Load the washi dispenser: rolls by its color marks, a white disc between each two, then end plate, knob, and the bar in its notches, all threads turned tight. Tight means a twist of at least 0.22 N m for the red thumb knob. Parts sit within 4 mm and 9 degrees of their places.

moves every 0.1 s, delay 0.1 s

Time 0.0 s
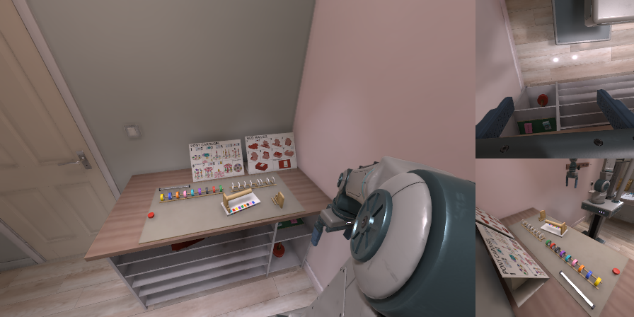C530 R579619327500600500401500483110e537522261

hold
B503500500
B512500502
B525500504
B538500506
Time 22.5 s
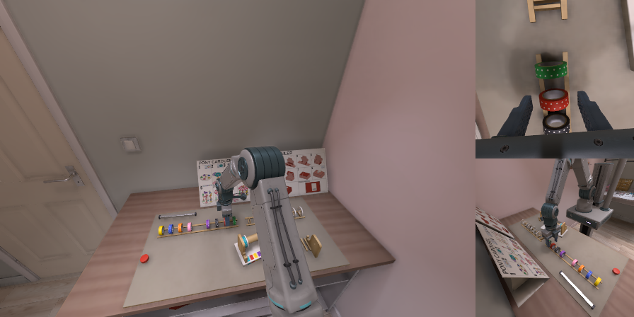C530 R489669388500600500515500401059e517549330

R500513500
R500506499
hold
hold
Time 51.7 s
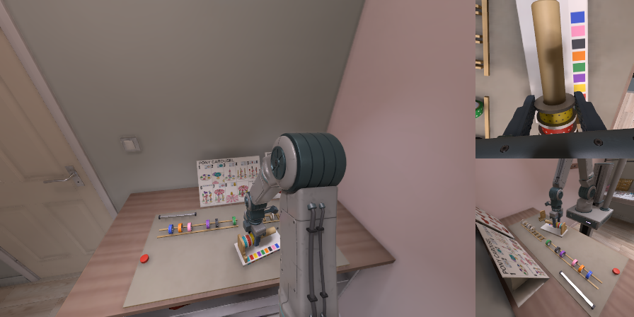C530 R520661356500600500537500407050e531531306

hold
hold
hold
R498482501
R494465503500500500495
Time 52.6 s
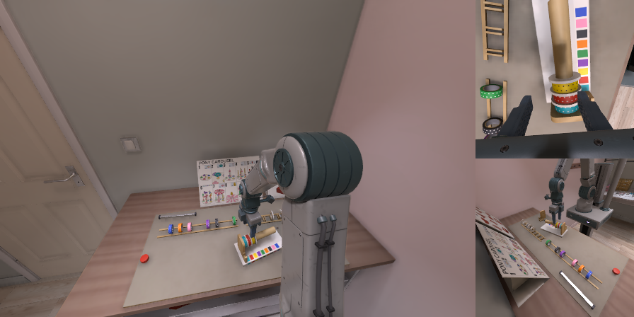C530 R513647360500600500535500406059e529527299

R454513524500506500500
R454516524500506500500
R454517524500507501500
R454517524500507501500
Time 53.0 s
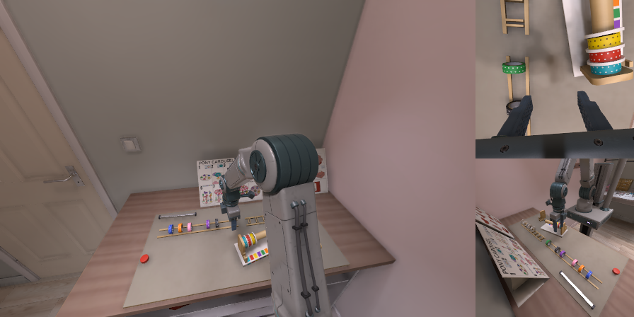C530 R494651370501600500526500403059e521533310

R454516524500506500500
R456517523501506500500
R464519519501505500500
R474520514500503500500
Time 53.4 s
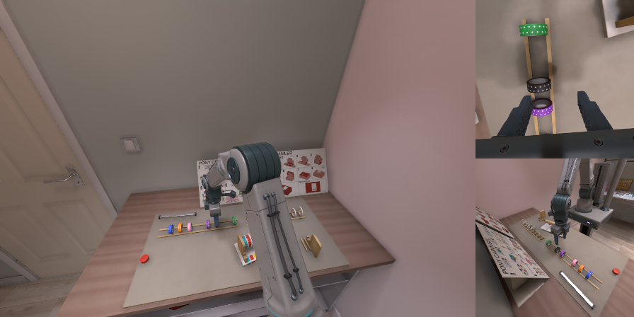C530 R475658380500600500517500401059e509544322

R487513508
R496505503501501501500
hold
R501499499
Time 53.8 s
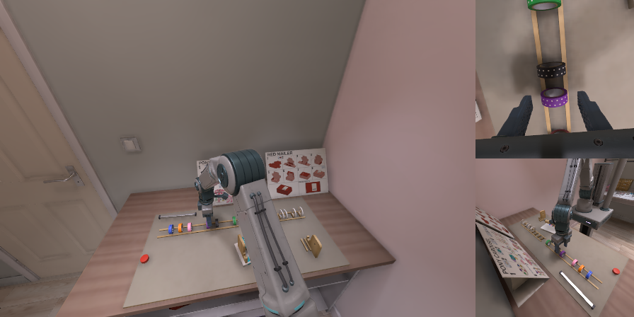C530 R468663384500600500513500401059e504550327

R500501500
R497511500500499500500
R494521500
R495525501
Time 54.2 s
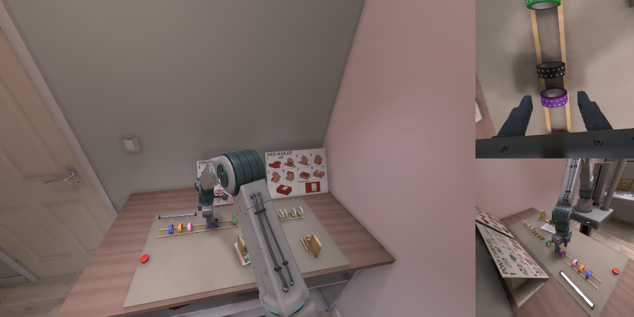C530 R467665384500600500514500401059e504550328

R498522501
R500513500
R500505499
hold
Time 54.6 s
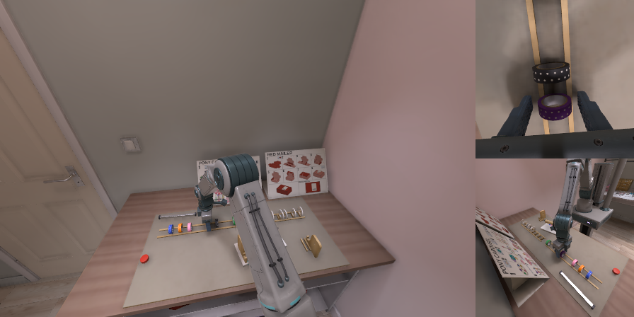C530 R466674385500600500514500401059e501555331

R501501500
R500500501500500500482
R500500500
hold
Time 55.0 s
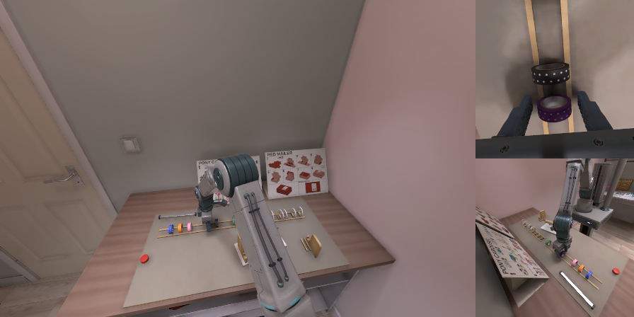C530 R466674385500600500514500401057e501555331

hold
hold
hold
R500482500
R503464500
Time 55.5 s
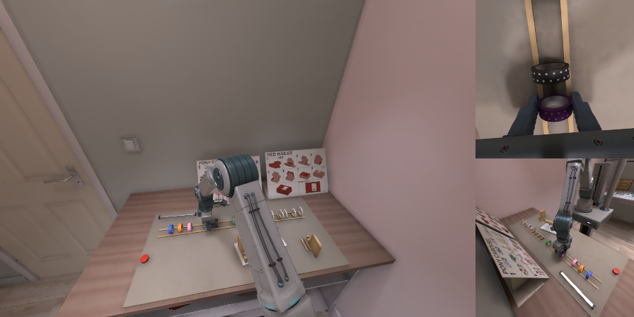C530 R466674384500600500514500401043e501555331

R513456498500499500500
R525460496500498500500
R538472495500497500500
R548483493499496500500
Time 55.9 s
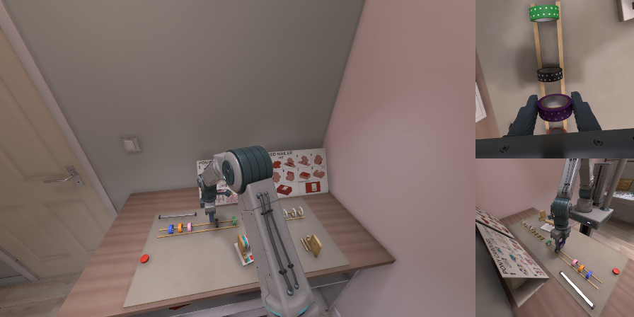C530 R473656383500600501516501401043e508546324

R552490493499496500500e525483486
R553490493500496500500
R552490492500496500500
R552491492500496500500
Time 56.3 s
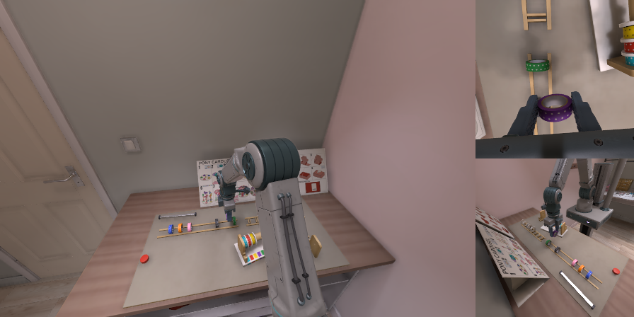C530 R495652380500600500522500402043e519538318

R552491493500496499500
R553490492500496499500
R553490492499496500500
R553491492499496500500
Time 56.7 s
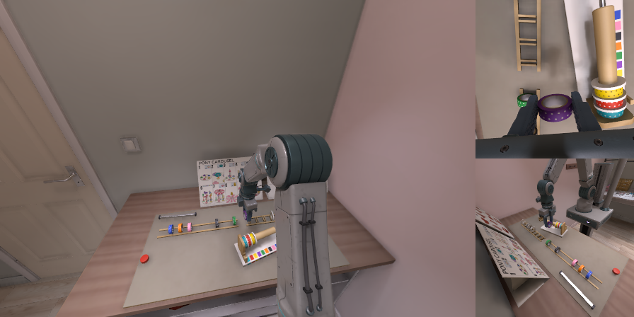C530 R517648376500600501528501404043e529533311

R552491493500496500500
R552490492500496499500
R552491492500496499500
R550495493500496500500
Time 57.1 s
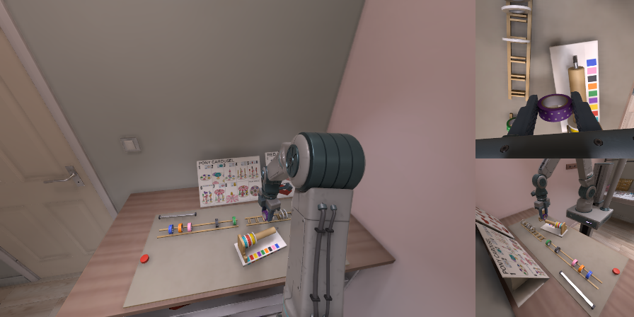C530 R539644373500600500533500406043e537530305

R542509494500497500500
R531523495500498500500
R517533498
R506533499
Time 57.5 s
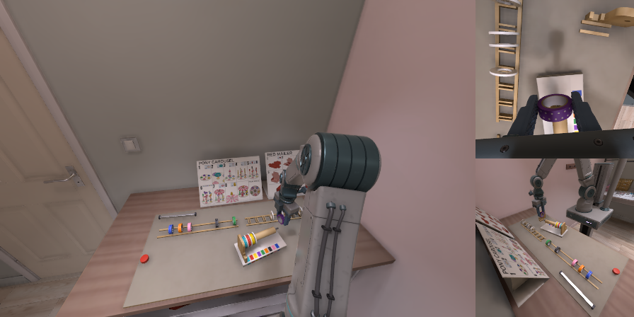C530 R555649370499600500537500407043e544531306

R500521500
hold
hold
hold
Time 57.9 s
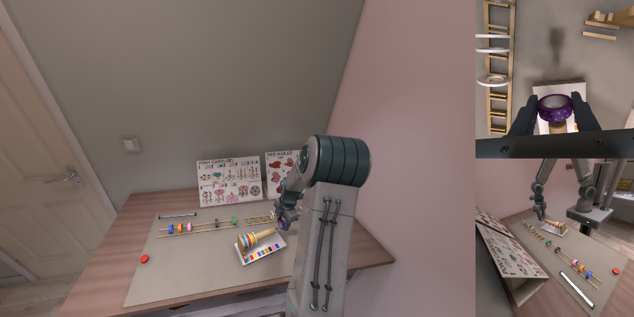C530 R556657370500600500537500407043e546534311

R493508497
R486515494
R484513493
R486505494
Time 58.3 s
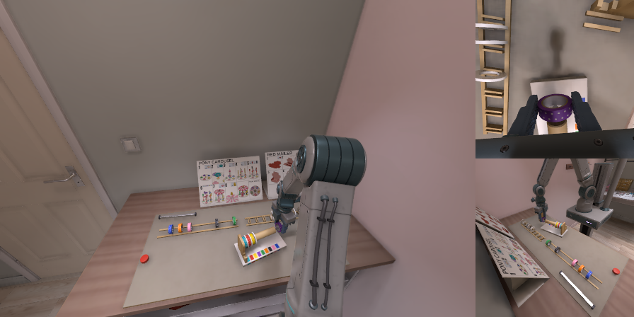C530 R552661369500600500537500407043e545535312

R486501494500499500500
R482500493
R472500489
R463499484
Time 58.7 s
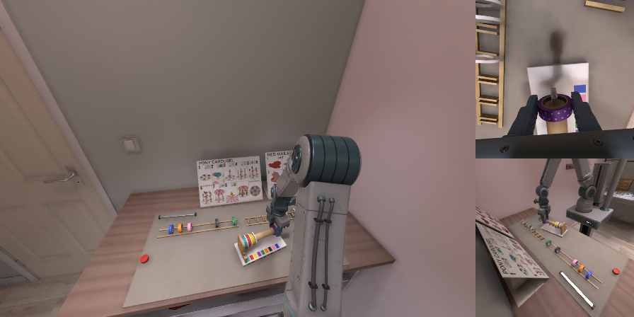C530 R545661366500600500538500407043e542534312

R458499482
R459500483
R468500486
R478500490
